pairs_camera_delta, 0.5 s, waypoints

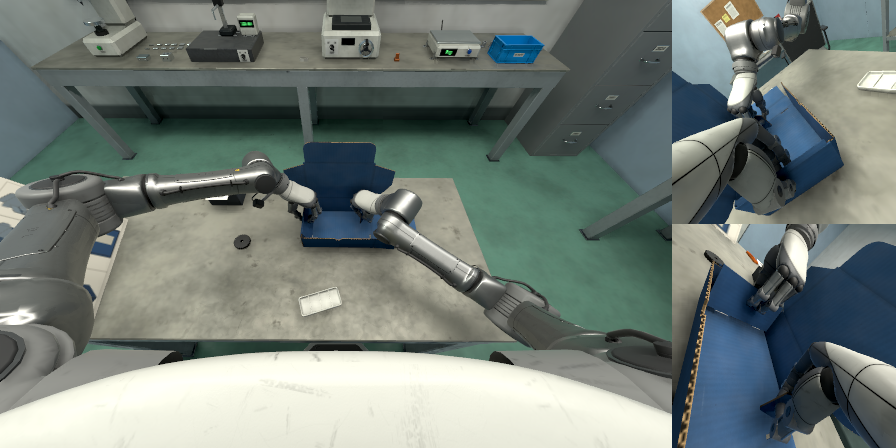R 86 -34 795, 2 33 94, -75 -62 23, 0, tips 17 33 121, 21 47 121, 7 49 67, -11 47 60. L -101 -20 756, -2 55 83, -100 -2 -1, 11, tips 16 -36 132, 25 -63 133, 7 -64 132, -11 -46 62. Base. Head 0 56. Camera 677, 0 -56 -83

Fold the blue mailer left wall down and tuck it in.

R: position x=+0 y=+0 z=+1 rotation rx=+0.1 ry=-0.3 rz=+0.3 thumb thumb_x=+3 thumb_y=+28 thumb_z=-12 index index_x=+6 index_y=-21 index_z=-20 middle middle_x=+0 middle_y=-1 middle_z=+1 ring ring_x=+0 ring_y=+0 ring_z=+0 | L: position x=-1 y=+14 z=+20 rotation rx=-0.5 ry=-2.7 rz=+1.9 grip=-11 thumb thumb_x=+4 thumb_y=-37 thumb_z=-18 index index_x=-2 index_y=+13 index_z=-5 middle middle_x=-1 middle_y=+13 middle_z=-6 ring ring_x=+0 ring_y=+0 ring_z=-1 | base forward=+0 left=+0 turn_left=+0.0
